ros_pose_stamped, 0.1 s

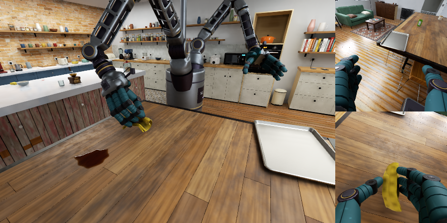R 123 -795 1187, 61 4 -79, 28 -95 17, 45, tips 0 -41 231, 37 29 233, 0 33 234, -37 41 235. L 598 -29 1299, 36 -79 -50, -89 -45 8, 202, tips 0 120 232, 37 -117 234, 0 -117 234, -37 -117 234. Camera 589 -1283 1507, -47 78 -42, 86 51 -2
right_pose: {position: {x: 0.1229, y: -0.7946, z: 1.1868}, orientation: {x: 0.932, y: 0.161, z: 0.324, w: 0.033}}
right_gripper: {position: 0.0453}
right_thumb: {thumb_x: 0.0000, thumb_y: -0.0411, thumb_z: 0.2307}
right_index: {index_x: 0.0368, index_y: 0.0291, index_z: 0.2331}
right_middle: {middle_x: 0.0000, middle_y: 0.0325, middle_z: 0.2340}
right_ring: {ring_x: -0.0368, ring_y: 0.0406, ring_z: 0.2350}
left_pose: {position: {x: 0.5976, y: -0.0288, z: 1.2988}, orientation: {x: 0.746, y: -0.437, z: 0.409, w: 0.292}}
left_gripper: {position: 0.2017}
left_thumb: {thumb_x: 0.0000, thumb_y: 0.1196, thumb_z: 0.2318}
left_index: {index_x: 0.0368, index_y: -0.1169, index_z: 0.2345}
left_middle: {middle_x: 0.0000, middle_y: -0.1169, middle_z: 0.2345}
left_ring: {ring_x: -0.0368, ring_y: -0.1169, ring_z: 0.2345}

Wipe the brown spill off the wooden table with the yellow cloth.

right_pose: {position: {x: 0.1231, y: -0.8224, z: 1.1868}, orientation: {x: 0.943, y: 0.078, z: 0.315, w: 0.070}}
right_gripper: {position: 0.0305}
right_thumb: {thumb_x: 0.0000, thumb_y: -0.0269, thumb_z: 0.2268}
right_index: {index_x: 0.0369, index_y: 0.0255, index_z: 0.2321}
right_middle: {middle_x: 0.0000, middle_y: 0.0250, middle_z: 0.2320}
right_ring: {ring_x: -0.0369, ring_y: 0.0266, ring_z: 0.2319}
left_pose: {position: {x: 0.5976, y: -0.0286, z: 1.2988}, orientation: {x: 0.746, y: -0.437, z: 0.410, w: 0.292}}
